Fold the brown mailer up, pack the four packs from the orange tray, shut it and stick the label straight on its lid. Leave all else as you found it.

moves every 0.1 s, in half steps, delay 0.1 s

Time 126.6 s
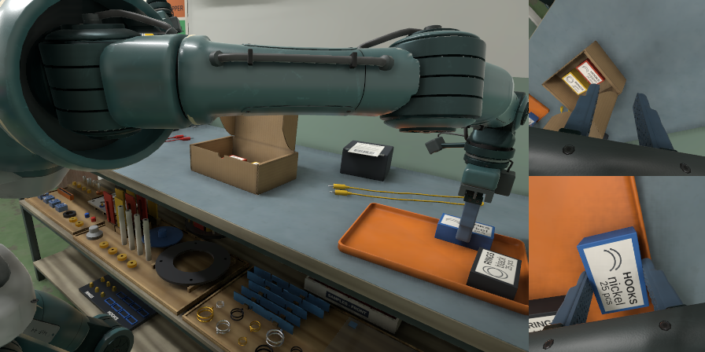C520 R594572383500600500558501582054e540504332 L438511496526594478502522598040e358483479

R458400518500484500500e495454479
R424428533500470500500
R399460542500462500500
R388480548499458501500
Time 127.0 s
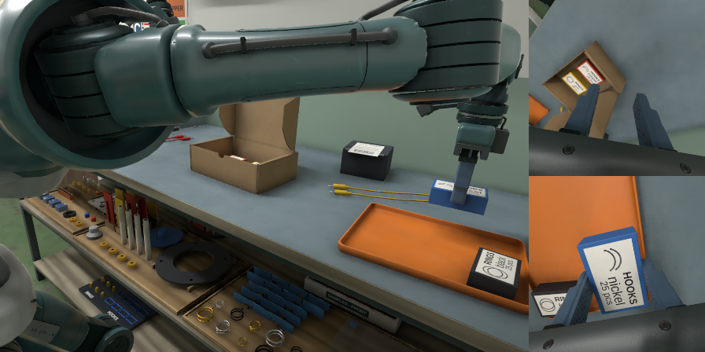C520 R586554386500600500548500587054e539496328 L438511496526594478502522598040e358482479

R382490551499456501500
R383492554501456501500
R382494551501456501500e500488517
R381492553500454503500e499482527
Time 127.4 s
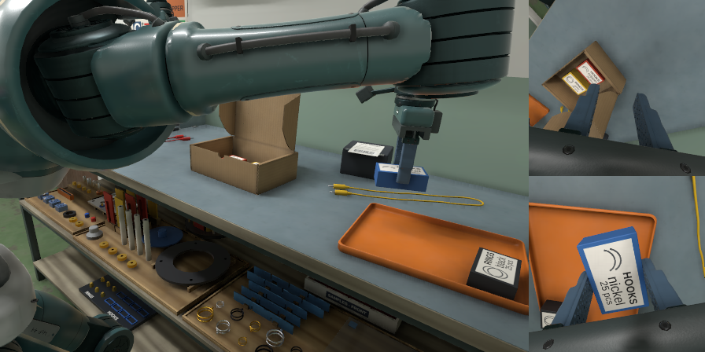C520 R563551397501600500520500598054e538495325 L438511496526594478502522598040e358482479

R381492553499454501500
R383492554500456500500
R382492551500456500500
R384492550500456503500
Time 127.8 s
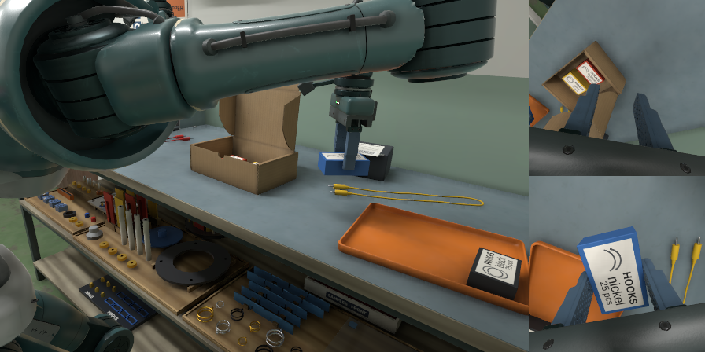C520 R538549408501600500488500599054e538491333 L438511496526594478502522598040e358482479

R384492552500456503500e490480571
R385492554500456500500e485478580
R388492562500458500500e478480590
R397494570500464500500e470488598
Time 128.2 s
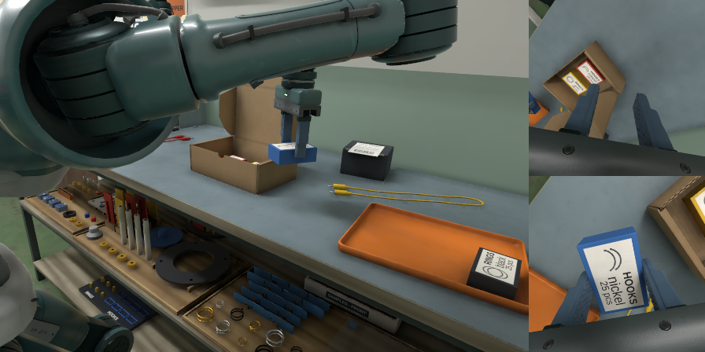C520 R514547418500600500457500590054e537488347 L438511495526594479502522598040e358482479

R409498584501470501500e460492606
R418500595501474501500
R423502601501476501500
R425502602500476500500
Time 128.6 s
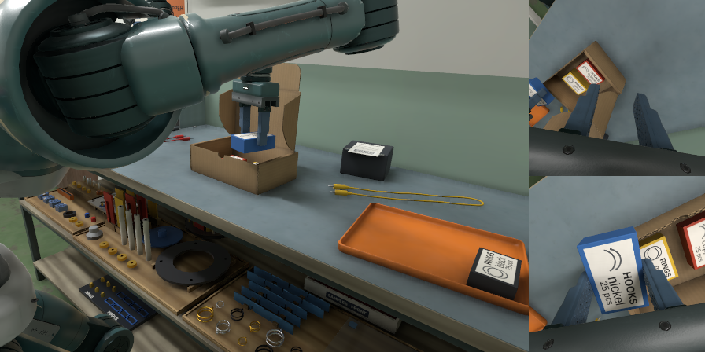C520 R494547435500600499437500578054e528486369 L438511496526594479502522598040e358482479

R429506604501476499500
R437512601503480500500
R467528584503486500500
R496538562503492500500
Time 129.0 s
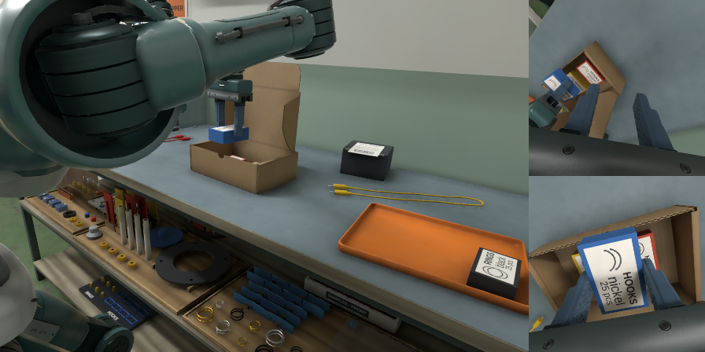C520 R479548456500600499425501566054e513489390 L438511496526594479502522598040e358482479

R509530534
hold
R504500501500500500500
hold
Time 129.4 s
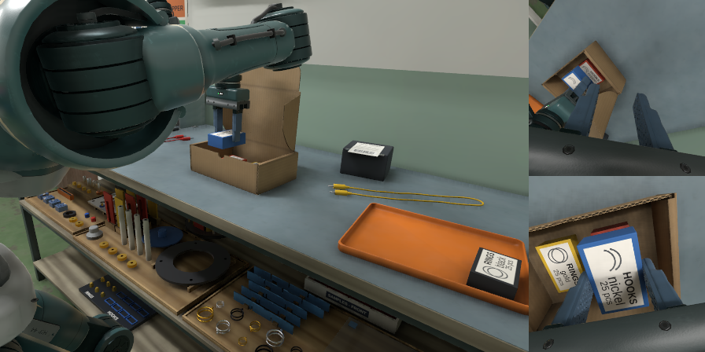C520 R479554465500600500423500563054e508493395 L438511496526594479502522598040e358482479

hold
R503528503
R504552504
R504556504
